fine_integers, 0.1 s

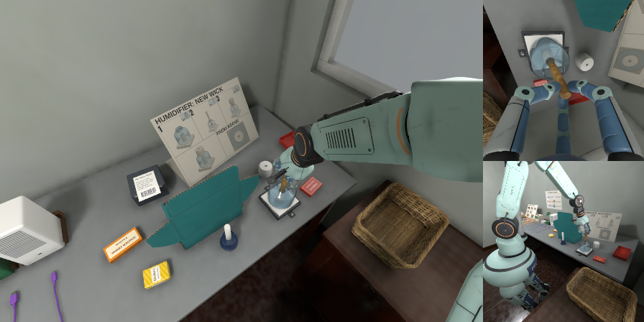R 467 204 189, 34 14 -93, 86 35 37, 14, tips 0 -14 146, 14 8 146, -13 7 146. Base. Head 17 50. Camera 45 232 720, 61 18 -77, 29 -96 0
46684,20419,18855,16098,24032,4549,1372,0,-1387,14608,1361,772,14625,-1322,724,14630,0,0,0,2912,8739

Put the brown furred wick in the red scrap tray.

46798,20457,22491,16103,24036,4544,0,0,-626,14260,290,186,14060,-298,188,14088,-1,3,0,2908,8738
